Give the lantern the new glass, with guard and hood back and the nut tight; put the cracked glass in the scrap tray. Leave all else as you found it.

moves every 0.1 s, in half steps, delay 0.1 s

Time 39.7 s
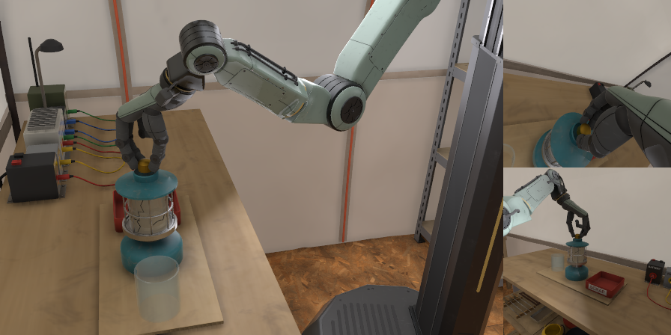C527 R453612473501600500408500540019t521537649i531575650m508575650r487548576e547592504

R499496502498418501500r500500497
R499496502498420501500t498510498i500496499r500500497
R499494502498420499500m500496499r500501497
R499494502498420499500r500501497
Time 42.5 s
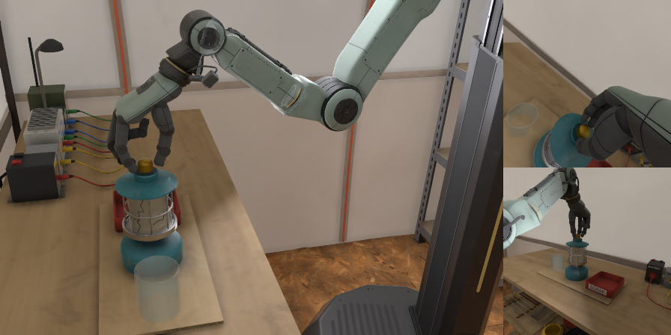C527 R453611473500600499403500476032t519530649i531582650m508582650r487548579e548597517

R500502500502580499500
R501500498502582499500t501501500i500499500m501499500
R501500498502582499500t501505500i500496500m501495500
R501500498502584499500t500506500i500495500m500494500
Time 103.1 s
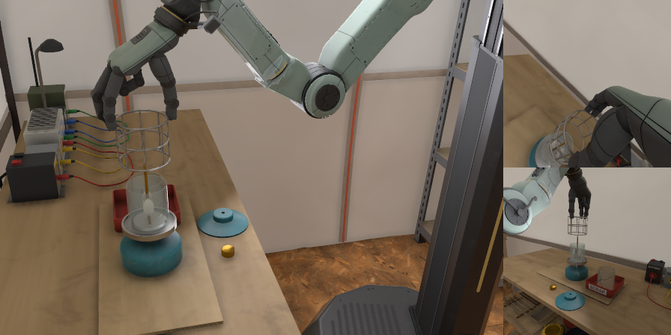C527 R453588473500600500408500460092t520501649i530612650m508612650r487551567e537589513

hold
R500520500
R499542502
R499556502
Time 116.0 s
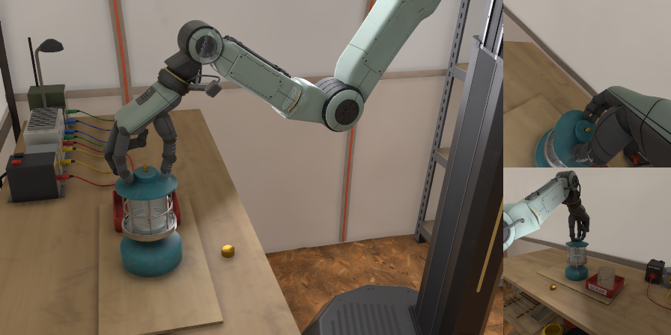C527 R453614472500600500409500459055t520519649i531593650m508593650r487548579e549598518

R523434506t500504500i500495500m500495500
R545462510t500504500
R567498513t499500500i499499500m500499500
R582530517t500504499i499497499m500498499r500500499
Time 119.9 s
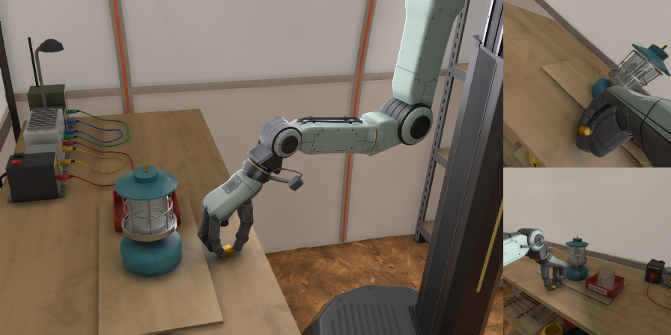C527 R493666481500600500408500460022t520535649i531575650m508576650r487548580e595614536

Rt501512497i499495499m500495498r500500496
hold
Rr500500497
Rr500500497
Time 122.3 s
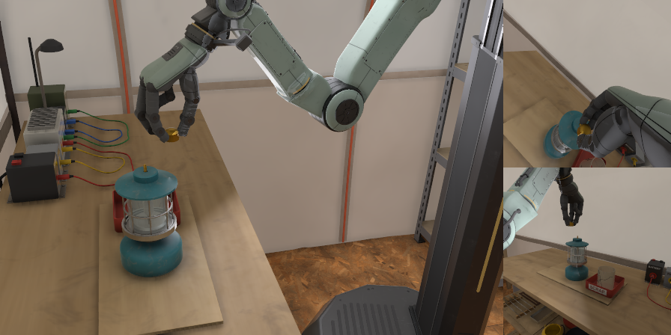C527 R464595475501600500408501460019t520537648i531575650m508576650r486551568e549597517

R447524488
R465552493
R484560498
R498550501
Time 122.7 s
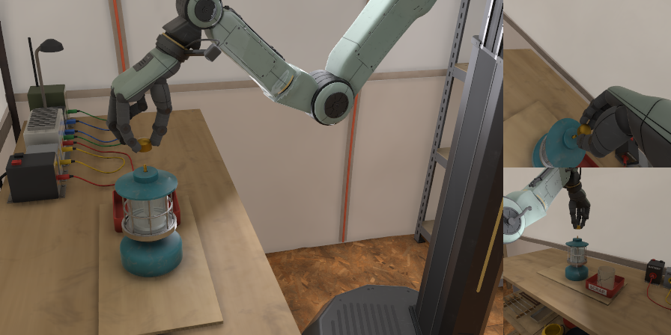C527 R453602473501600500408501460019t520537648i531575650m508576650r486551568e543593515

R502530501
hold
hold
hold
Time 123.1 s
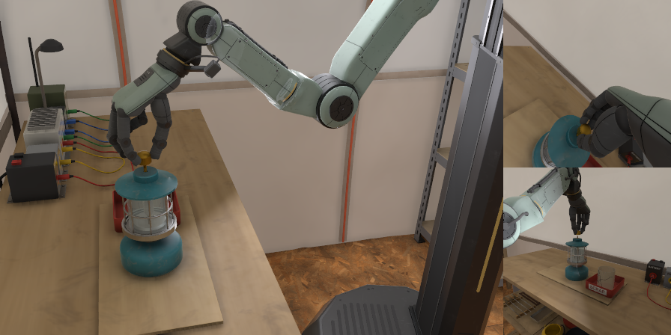C527 R453607473500600500408500460019t520537648i531575650m508576650r486551568e546596517

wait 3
R500504500
R502506501t500509498i499494498r500501500
R502506501
R500506500
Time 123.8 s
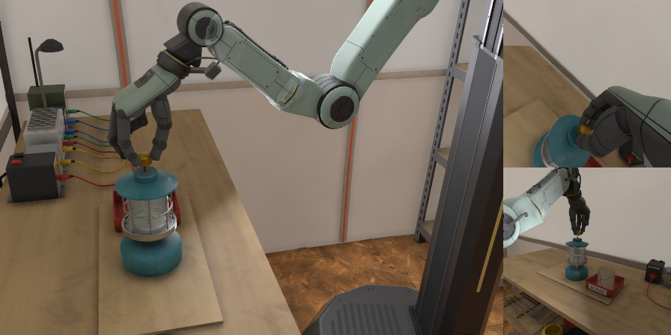C527 R453608473500600500408500460019t520537649i531575650m508576650r486551567e546596517

R500506500
R500506500
hold
hold
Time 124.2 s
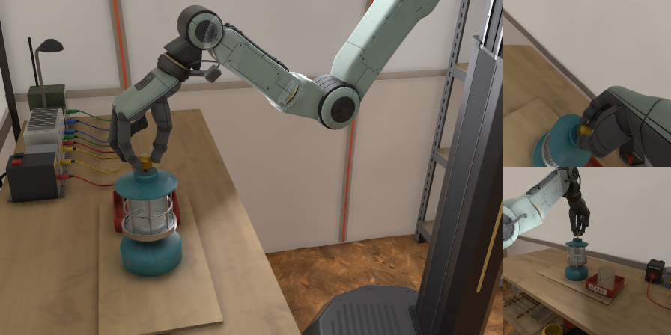C527 R453609473500600500408500460019t519537649i531574650m508576650r486552568e547596517

hold
R500502500
R500506500
R502508501
R500506500500506500500
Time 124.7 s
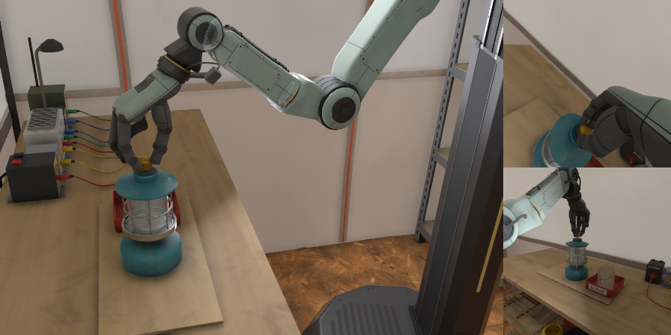C527 R453610473500600500408500460019t519537649i531574650m508576650r486552568e547597517

R500502500500532500500
R500500500500562500500
R500502500502576501500
R500500500502580501500
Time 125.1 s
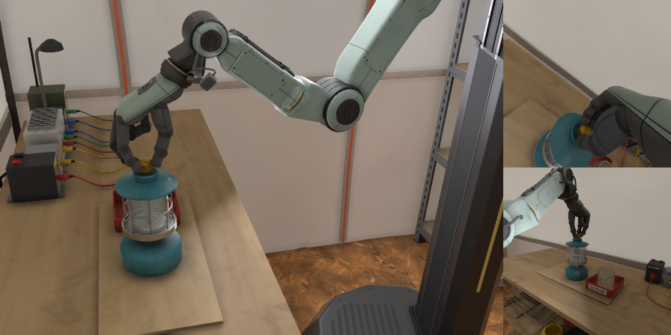C527 R453611473500600500401500484019t519537649i531574650m508576649r486552568e549597514

R500500500500580500500
R501502502500582500500
R501500502502582501500
R502500501502578499500t501507498i499497499m500497499
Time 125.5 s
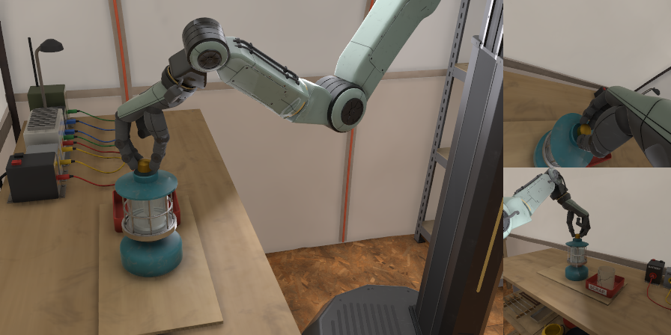C527 R453611473500600499410500545019t519537649i531574650m508576649r486552568e547592505

R500500500501564498500t500502500i500499500m500499500
R501500502500534500500t499499500i499500500m500501500
R501500502500480500500i500501500
R502500501501436498500t500499500m500501500
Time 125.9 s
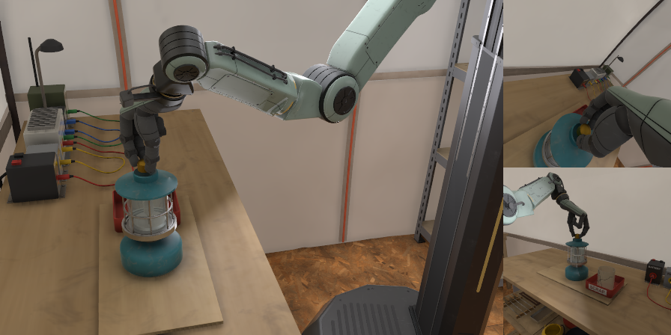C527 R453611473500600500439500580021t520536649i531575650m508576650r486552568e541584497

R501500502500418500500t500499500i500501500m500502500
R499500502499416502500t500496500i500503500m500504500
R498500499499416502500t500495500i500505500m500505500r500498504
R499500498498416499500t500497500m500503500r500499506
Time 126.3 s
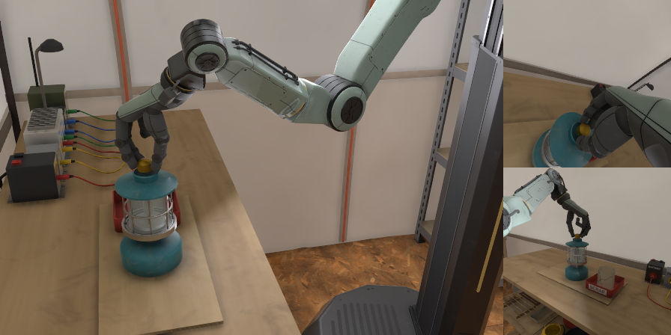C527 R453611473500600500407500536026t519534649i531578650m508579650r486552568e548593506

R500500500498418499500m500501500r500499506
R499498502498420501500r500499507
R500498500498420501500
R498498499498422501500r500499504
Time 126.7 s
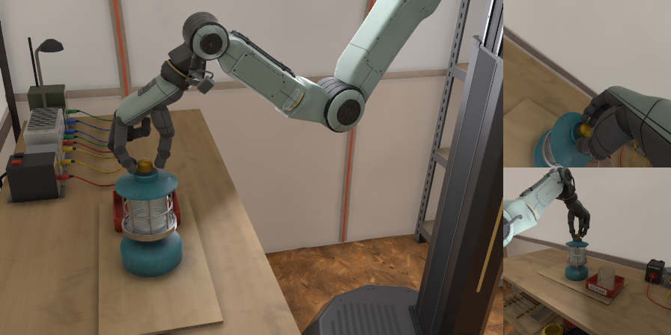C527 R453612473500600501403501475032t519531649i531582650m508582650r487550575e549597515

R498498499498422499500
R498498499498422499500
R498498501498420499500r500500501
R499498502498420499500
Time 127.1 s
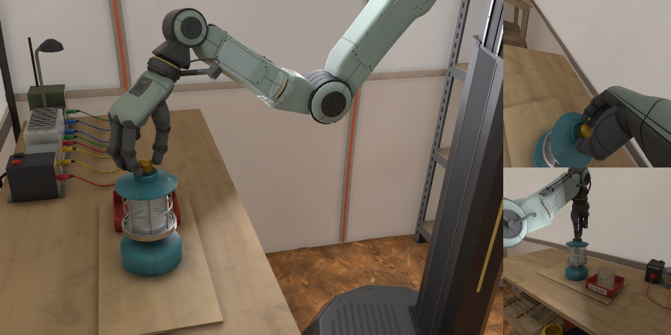C527 R453612473500600501435501424032t519531649i531582650m508582650r487549579e542594521

R498496499496420499500t500503500i500497500m500498500
R498498499498420499500t500506500i500494500m500495500
R498498499498422499500t500506500i500494500m500492500
R500496500498430499500t500505500i500494500m500495500
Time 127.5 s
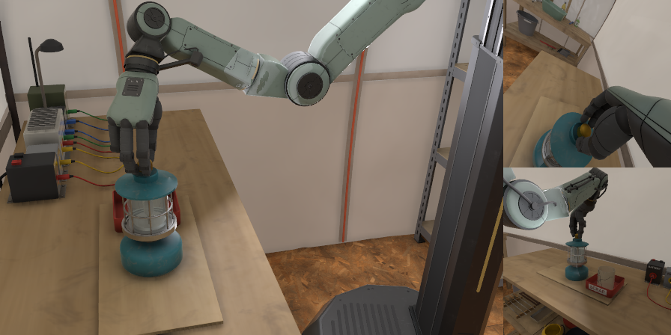C527 R453612473500600501491501400027t519533649i531579650m508580650r487549580e529584522

R500496500498444499500t500500499i500495500m500495500
R500498500500464500500t500504498i500498499m500499499
R500498500500484500500t500509498i499498499m500498499r500500497
Rt500511497m500498498r500500496
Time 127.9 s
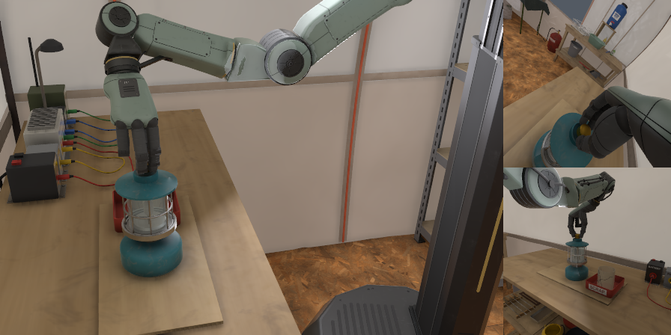C527 R453612473500600500533500406021t520534649i531574650m508575650r487549580e520572519

Rt499509498m500498499
Rr500500497
R501498498500516500500t499507499i500497499m500497499r500500497
R501498498500544500500r500500497
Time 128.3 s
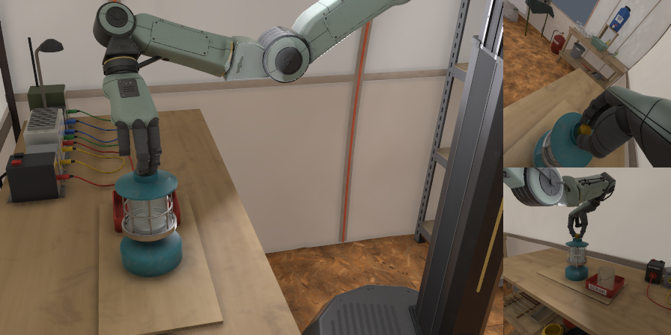C527 R453612473500600500535500406020t520536649i531574650m508576650r487549575e519572519

R500498500500564500500t500509498r500501497
R500498500500574500500t501510497i499497499m499496498r500501497
R501498498500580500500t501511497m499495498r500501497
R501498498500582500500t501510497i499496499r500501497
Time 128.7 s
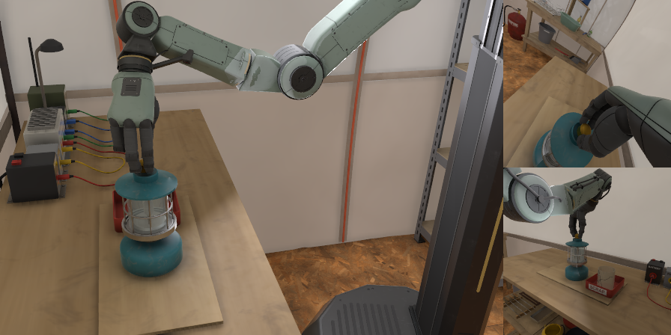C527 R453612473500600500491500400019t519537649i531574650m508576650r487550571e529583522

R500498500500582500500
R501498498501580502500r500501498
R499498498501578502500
R498498499500578500500
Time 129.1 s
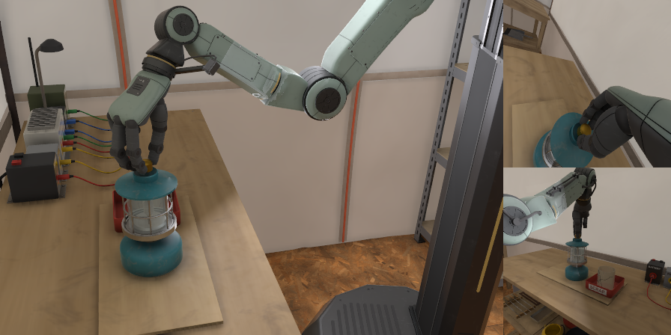C527 R453612473500600500434500425019t519537649i531574650m508576649r487551568e542594521

R500498500500578500500
R500498500502576501500
R498498499502576501500
R498498499502578501500
